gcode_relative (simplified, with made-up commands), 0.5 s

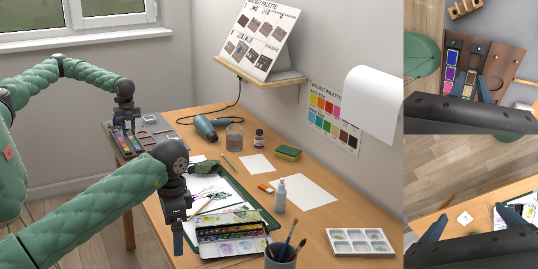R 608 -608 190, 0 0 -100, 0 100 0, 110. L 574 329 44, 0 0 -100, 99 15 0, 27. Base. Camera 483 -1450 857, 21 88 -43, 97 -24 -2

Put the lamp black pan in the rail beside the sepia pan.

T2 G91 G1 X0.0 Y1.0 Z18.8 A0.0 B0.0 C-4.0 S27.0
